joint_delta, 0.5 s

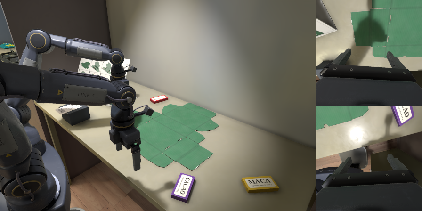R joints 1 0 -3 112 -22 68 3, 348 -298 130, 0 0 -100, 2 -100 0, 110. L joints -24 37 -6 76 -16 75 25, 519 93 131, 0 0 -100, 2 -100 0, 110. Torso joints 403. Base. Camera 129 -807 599, 50 73 -46, 82 -57 -2

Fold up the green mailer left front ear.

R525705493320509462434433 L562656491291517529473445 B500500500
